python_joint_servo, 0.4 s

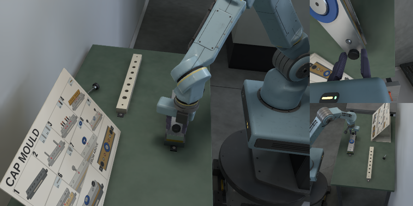R joints -24 33 26 102 -34 56 -35, 433 340 72, 0 0 -100, -98 19 0, 36. Torso joints 295. Camera 470 983 724, 6 -75 -66, -99 -12 5
arm.servo_j([-0.418, 0.582, 0.452, 1.788, -0.586, 0.982, -0.614])
arm.gripper.move(0.036)
torso.move(0.295)

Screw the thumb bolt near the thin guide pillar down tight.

arm.servo_j([-0.253, 0.616, 0.652, 1.811, -0.742, 1.019, -1.401])
